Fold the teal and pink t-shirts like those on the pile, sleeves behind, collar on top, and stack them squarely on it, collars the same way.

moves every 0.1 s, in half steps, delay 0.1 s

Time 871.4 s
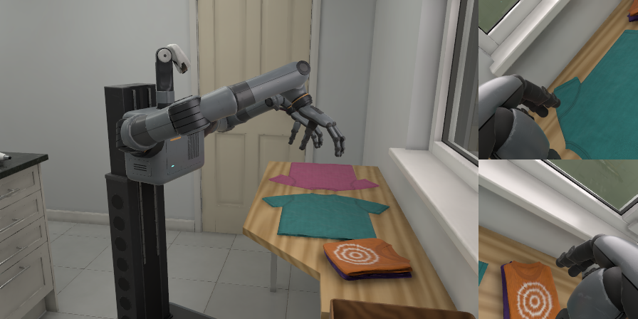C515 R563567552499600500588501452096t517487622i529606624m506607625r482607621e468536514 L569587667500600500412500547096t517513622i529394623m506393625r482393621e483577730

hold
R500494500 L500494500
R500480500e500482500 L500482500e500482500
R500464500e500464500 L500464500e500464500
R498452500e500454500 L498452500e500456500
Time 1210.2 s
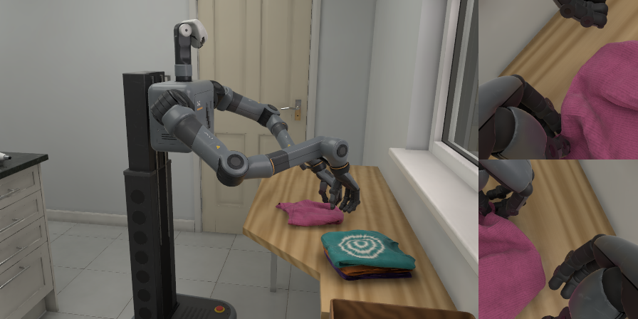C515 R588628586474596488587529541030t517523623i526570625m506570625r485571621e495584557 L590639627494600503409493541000t518457621i525441626m506441625r487450621e534567716

R506502511498506502500
R506502509500506502500
R508502509500506500500
R508504509498504500500
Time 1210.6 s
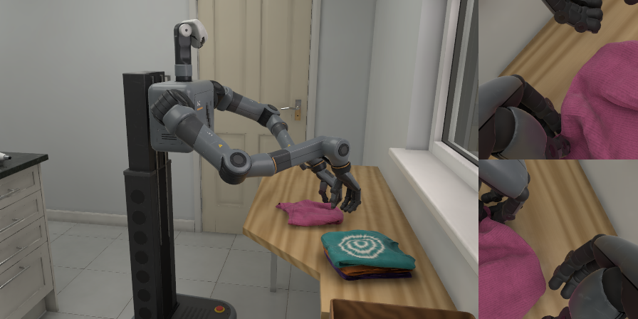C515 R589628588471595488588531536030t517523623i526570625m506570625r485571621e497583559 L590639627494600503409493541000t518457621i525441626m506441625r487450621e534567716

R506504509498504502500
R506504509500506502500
R505504507500506502500
R505506507498504500500
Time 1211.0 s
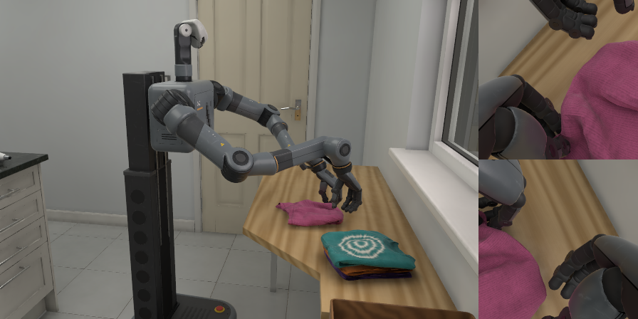C515 R590629590469595489589533533030t517523623i526570625m506570625r485571621e499583562 L590639627494600503409493541000t518457621i525441626m506441625r487450621e534567716

R505506507498504500500
R505508507500504502500
R505508507500504502500
R505508507500504500500
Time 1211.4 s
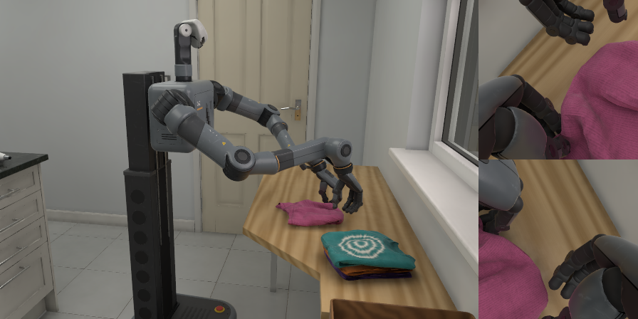C515 R592630592468594489589534530030t517523623i526570625m506570625r485571621e500582564 L590639627494600503409493541000t518457621i525441626m506441625r487450621e534567716

R505506507500504500500
R503508504
R502510502500502500500
R502512502
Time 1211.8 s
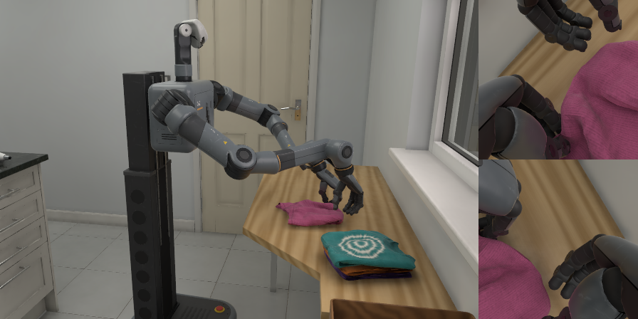C515 R593632593467594490590534527030t517523623i526570625m506570625r485571621e501581566 L590639627494600503409493541000t518457621i525441626m506441625r487450621e534567716

R502512502
R502510502
R502510502
R502510500
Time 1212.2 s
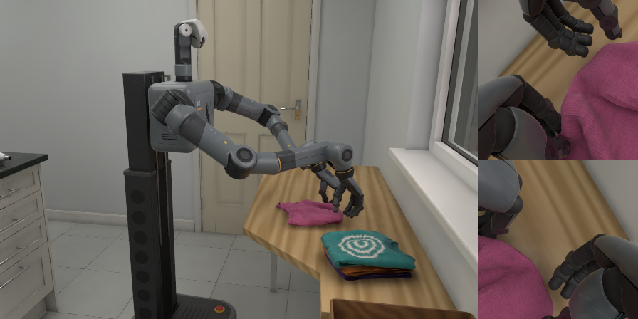C515 R593635594467594490590534527030t517523623i526570625m506570625r485571621e501582567 L590639627494600503409493541000t518457621i525441626m506441625r487450621e534567716

R500512500
R500512500
R500512500
R500510500
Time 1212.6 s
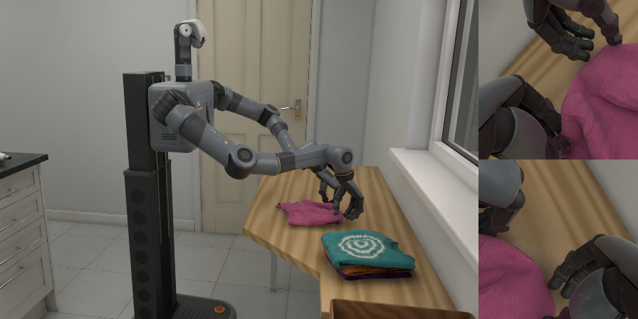C515 R593637594467594490590534527030t517523623i526570625m506570625r485571621e502582568 L590639627494600503409493541000t518457621i525441626m506441625r487450621e534567716

R500510500
R500510500
R500512500
R500512502
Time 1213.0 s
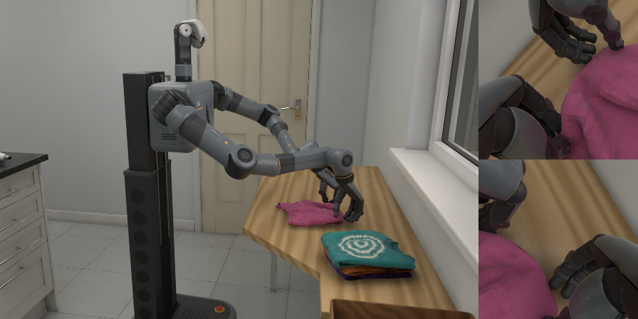C515 R594639594467594490590534527030t517523623i526570625m506570625r485571621e502582568 L590639627494600503409493541000t518457621i525441626m506441625r487450621e534567716

R500510502
R500508500
hold
hold
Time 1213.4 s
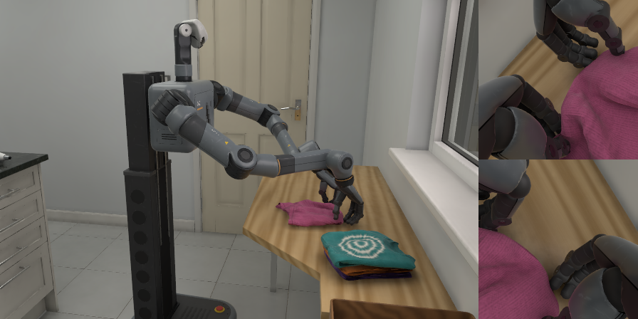C515 R594642594467594490590534527030t517523623i526570625m506570625r485571621e502582569 L590639627494600503409493541000t518457621i525441626m506441625r487450621e534567716

R500500500
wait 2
R500500500
R498502500
R498504500
R498504498
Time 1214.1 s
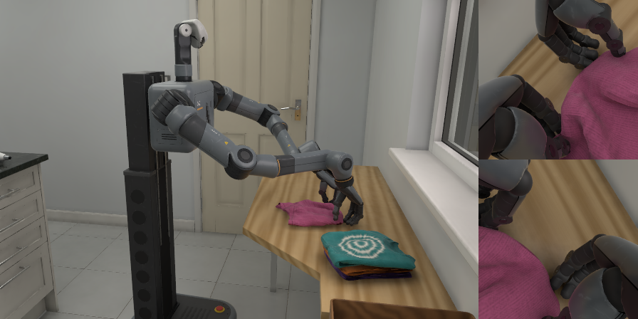C515 R593642594467594490590534527030t517523623i526570625m506570625r485571621e501583569 L590639627494600503409493541000t518457621i525441626m506441625r487450621e534567716

R498504498
R498504498
R498504500
R498506500
hold
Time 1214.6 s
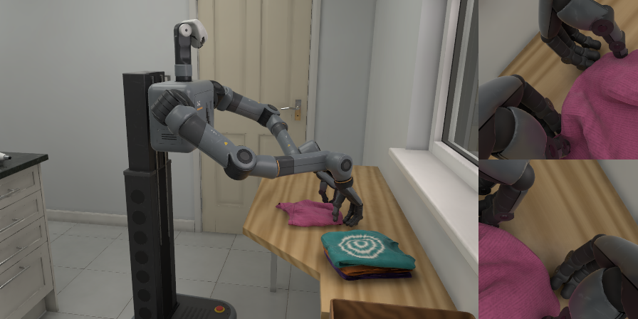C515 R593643594467594490590534527030t516523623i526570624m506570625r485571621e501583569 L590639627494600503409493541000t518457621i525441626m506441625r487450621e534567716

hold
Ri500501500
Ri500502501
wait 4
Ri500503500
hold
Rt500501500i500500501m500498500r500498500
R496504499t501507499i500496500r501493500
Rt502519495i499490497m500495498
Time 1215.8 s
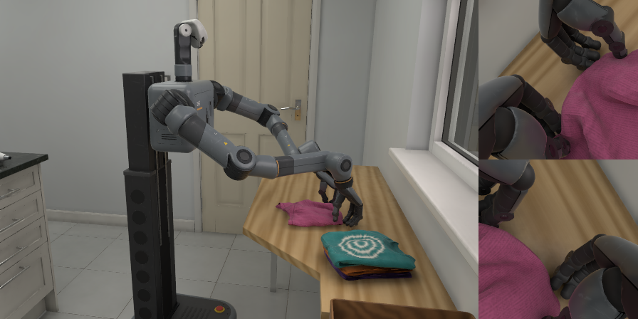C515 R593643594468594490590534527029t517523623i526569625m506569625r485570621e501583569 L590639627494600503409493541000t518457621i525441626m506441625r487450621e534567716

R494506499t503532489i499482494m500491497r501494500
R494502499t504534485i498480493m500489496r500496500
R496500499m500491497r500497500
R496502499t504521490i499484494m500493498r500496500
